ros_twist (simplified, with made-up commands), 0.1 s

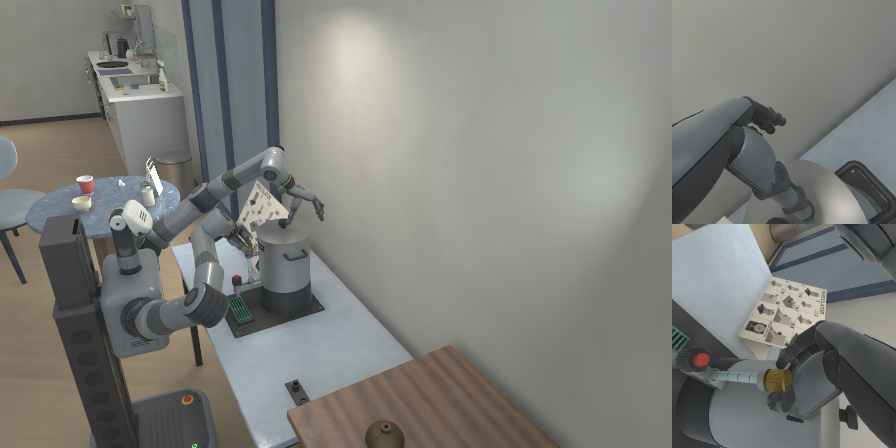R 431 20 272, 57 -6 -82, 10 100 -1, 30, tips 16 23 123, 26 70 124, 6 69 124, -13 41 58. L 631 -24 379, 0 0 -100, -100 0 0, 96, tips 17 13 122, 29 -106 123, 6 -107 125, -18 -107 121. Base. Camera 174 -1391 1115, 34 82 -46, 93 -38 2

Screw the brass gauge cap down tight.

right_twist: {linear: {x: 0.000, y: 0.000, z: 0.000}, angular: {x: 0.04, y: 0.04, z: 1.07}}
right_gripper: {position: 0.032}
right_thumb: {thumb_x: 0.000, thumb_y: 0.000, thumb_z: 0.000}
right_index: {index_x: 0.003, index_y: 0.015, index_z: 0.010}
right_middle: {middle_x: 0.000, middle_y: 0.000, middle_z: 0.000}
right_ring: {ring_x: 0.000, ring_y: 0.000, ring_z: 0.010}
left_twist: {linear: {x: 0.000, y: 0.000, z: 0.000}, angular: {x: 0.00, y: 0.00, z: 0.00}}
left_gripper: {position: 0.096}
left_thumb: {thumb_x: 0.000, thumb_y: 0.000, thumb_z: 0.000}
left_index: {index_x: 0.000, index_y: 0.000, index_z: 0.000}
left_middle: {middle_x: 0.000, middle_y: 0.000, middle_z: 0.000}
left_ring: {ring_x: 0.000, ring_y: 0.000, ring_z: 0.000}
cmd_vel: {linear: {x: 0.000, y: 0.000}, angular: {z: 0.00}}
